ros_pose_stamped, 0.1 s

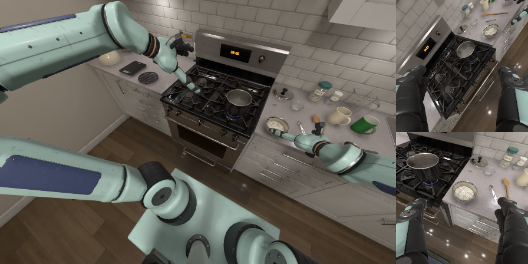R 564 -180 195, 75 26 -61, 34 -94 2, 152, tips 0 -92 177, 15 90 178, -15 90 178. L 471 313 413, 71 -31 -64, -65 -63 -42, 152, tips 0 92 177, 15 -91 178, -15 -91 178. Camera 33 36 706, 50 29 -82, 50 -87 0
right_pose: {position: {x: 0.5639, y: -0.1800, z: 0.1950}, orientation: {x: -0.883, y: -0.159, z: -0.436, w: 0.068}}
right_gripper: {position: 0.1523}
right_thumb: {thumb_x: 0.0000, thumb_y: -0.0918, thumb_z: 0.1767}
right_index: {index_x: 0.0152, index_y: 0.0902, index_z: 0.1782}
right_middle: {middle_x: -0.0152, middle_y: 0.0902, middle_z: 0.1782}
left_pose: {position: {x: 0.4706, y: 0.3134, z: 0.4134}, orientation: {x: -0.798, y: 0.427, z: -0.424, w: 0.036}}
left_gripper: {position: 0.1523}
left_thumb: {thumb_x: 0.0000, thumb_y: 0.0921, thumb_z: 0.1765}
left_index: {index_x: 0.0152, index_y: -0.0907, index_z: 0.1780}
left_middle: {middle_x: -0.0152, middle_y: -0.0907, middle_z: 0.1780}

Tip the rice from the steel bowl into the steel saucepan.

right_pose: {position: {x: 0.5967, y: -0.1731, z: 0.1528}, orientation: {x: -0.888, y: -0.142, z: -0.432, w: 0.062}}
right_thumb: {thumb_x: 0.0000, thumb_y: -0.0917, thumb_z: 0.1767}
right_index: {index_x: 0.0152, index_y: 0.0901, index_z: 0.1782}
right_middle: {middle_x: -0.0152, middle_y: 0.0901, middle_z: 0.1782}
left_pose: {position: {x: 0.4707, y: 0.3134, z: 0.4135}, orientation: {x: -0.798, y: 0.427, z: -0.424, w: 0.035}}
